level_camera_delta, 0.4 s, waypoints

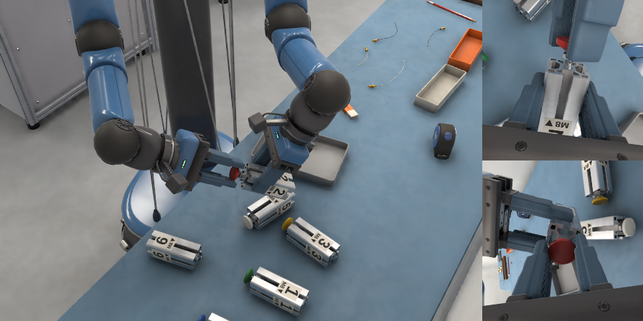R -18 713 641, 86 50 14, -38 79 -48, 29. L 31 735 649, -50 86 -8, -16 0 99, 40. Camera 870, 0 73 69, 100 0 0

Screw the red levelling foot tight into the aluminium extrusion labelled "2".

R500500501501500500506 L500499500501499499460
